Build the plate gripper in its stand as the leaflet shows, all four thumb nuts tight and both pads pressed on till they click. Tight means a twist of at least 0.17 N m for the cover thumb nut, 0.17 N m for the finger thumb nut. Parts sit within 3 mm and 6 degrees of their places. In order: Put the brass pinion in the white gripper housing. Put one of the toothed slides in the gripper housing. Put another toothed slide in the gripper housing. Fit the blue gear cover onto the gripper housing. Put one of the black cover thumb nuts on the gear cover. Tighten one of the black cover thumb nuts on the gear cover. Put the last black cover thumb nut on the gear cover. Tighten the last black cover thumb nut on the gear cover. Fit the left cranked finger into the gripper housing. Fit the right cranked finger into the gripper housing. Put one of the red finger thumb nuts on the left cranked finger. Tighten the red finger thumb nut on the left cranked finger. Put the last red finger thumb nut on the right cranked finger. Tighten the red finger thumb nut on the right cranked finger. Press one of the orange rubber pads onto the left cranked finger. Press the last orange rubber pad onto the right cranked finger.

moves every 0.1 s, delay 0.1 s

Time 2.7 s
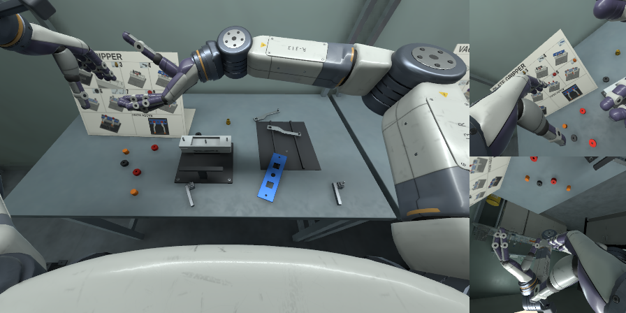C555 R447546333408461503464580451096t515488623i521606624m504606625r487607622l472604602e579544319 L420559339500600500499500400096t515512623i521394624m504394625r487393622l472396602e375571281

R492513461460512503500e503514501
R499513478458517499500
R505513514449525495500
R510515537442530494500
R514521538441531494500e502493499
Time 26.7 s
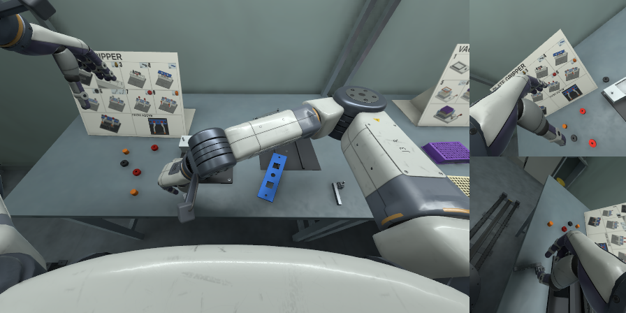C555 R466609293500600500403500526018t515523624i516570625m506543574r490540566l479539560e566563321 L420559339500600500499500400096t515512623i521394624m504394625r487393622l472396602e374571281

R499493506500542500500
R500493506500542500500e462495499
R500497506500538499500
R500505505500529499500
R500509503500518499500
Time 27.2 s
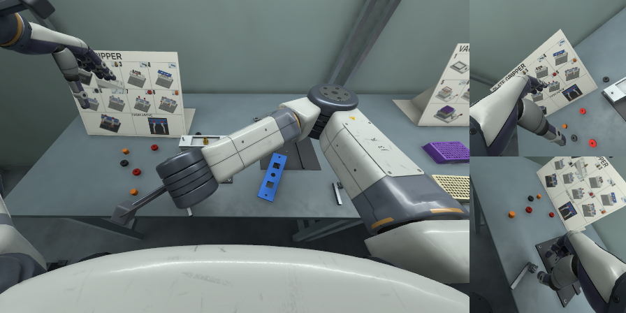C555 R466606297499600500449500586018t515523624i516570625m506543574r490540566l479539560e549563321 L420558339500600500499500400096t515512623i521394624m504394625r487393622l472396602e375571281

R501507501
hold
R500501499500500500500
hold
hold
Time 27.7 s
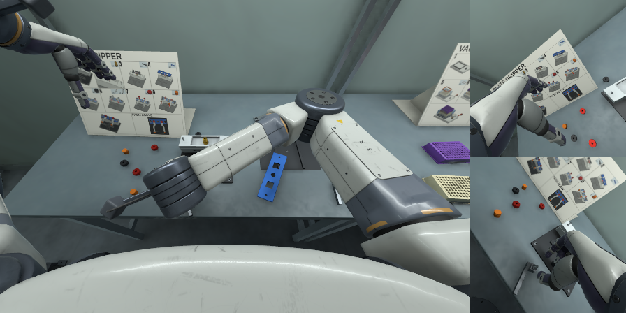C555 R466608297500600500458500591018t515523624i516570625m506543574r490540566l479539560e547564320 L420558339500600500499500400096t515512623i521394624m504394625r487393622l472396602e375571281

R499512501
R498523501500499499500
R498527501
R499523500500499500500e502519497
R500520500e504526495
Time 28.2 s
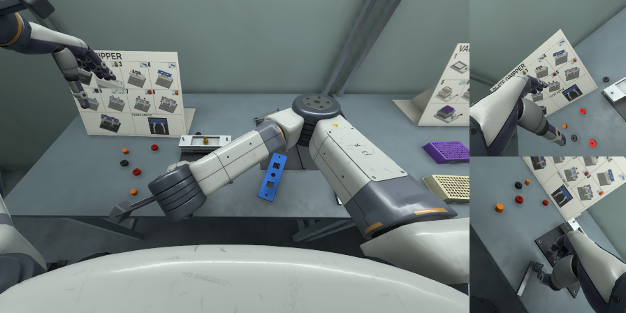C555 R466615298501600500458500591018t515523624i516570625m506543574r490540566l479539560e546568320 L420558339500600500499500400096t515512623i521394624m504394625r487393622l472396602e375571281

R500518500e505530494
R500511500e503519496
hold
hold
R500500500
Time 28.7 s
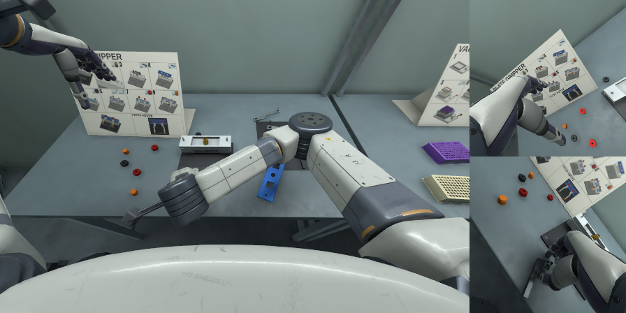C555 R465622298500600500457500590018t515523624i516570625m506543574r490540566l479539560e548578318 L420559339500600500499500400096t515512623i521394624m504394625r487393622l472396602e375571281

hold
Rt500504500i499496500
hold
Rt500504500i500496500
Rt500504500i500495500
Ri500495500
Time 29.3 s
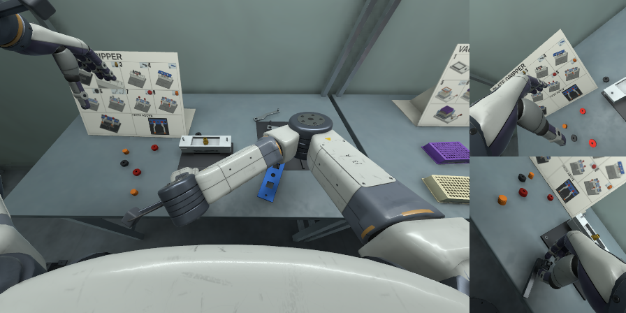C555 R465622298500600500457500590012t515528624i515567625m506543574r490540566l479539560e548578318 L420559339500600500499500400096t515512623i521394624m504394625r487393622l472396602e375571281

Rt500503500i500495500
Rt500503500i500495500
Rt500503500i501495500
Rt500504500
Rt500499500i500498500
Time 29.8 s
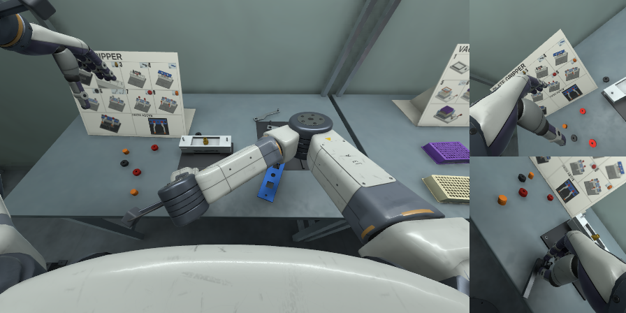C555 R465622298500600500457500590005t515532624i516560626m506543574r490540566l479539560e548578318 L420559339500600500499500400096t515512623i521394624m504394625r487393622l472396602e374571281

Rt501505499i501493498m500500499r500500499
Rt501511496i502487495m500500497r500500497l500500498
Rt502516495i503484494
Rm500500497r500500497l501500497
R500498500t501516495m501500497r500500497
R500496500m501500497l501501497
R500486500m500500497r500500497
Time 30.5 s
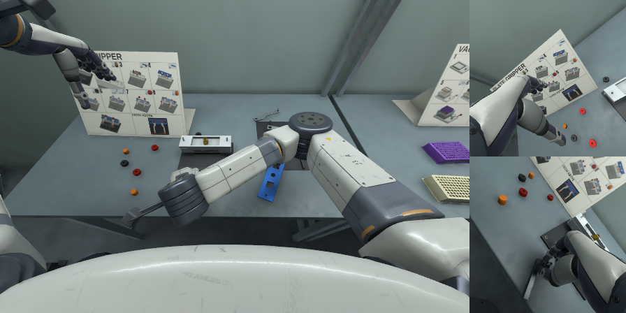C555 R465622298500600500457500590003t515532624i517558625m506544570r491540562l479539556e548578318 L420559339500600500499500400096t515512623i521394624m504394625r487393622l472396602e374571281

R500471500
R500459506500496500500t503516495m500500497r500500497l500500498e502468507
R500454516500489500500e515449510
R500462530500479500500m500500497r499501498l500500498e534453509
R500477544499469500500
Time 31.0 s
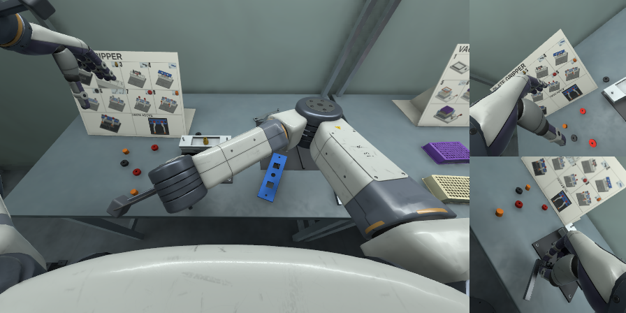C555 R466608300500600500452500587003t515532624i517558625m507544566r491540558l479540553e550566321 L420559339500600500499500400096t515512623i521394624m504394625r487393622l472396602e375571281

R501491553499463500500
R502496556499461500500m500501498r500501499l500501499
R502497554500462501500e531498497
R501498551500464501500e516486499
R500498549500467501500i501486495r500502499l500501499e503491500
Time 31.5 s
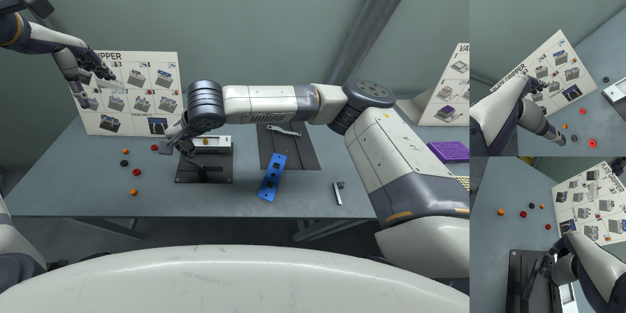C555 R466601324502600499410502545004t515532624i517558625m506545563r490541557l478541552e569559321 L420558339500600500499500400096t515512623i521394624m504394625r487393622l472396602e374571281

R500501543500472502500e493504501
R500505533500477502500e489513501
R501507519500486501500e493512500
Re497504500
hold
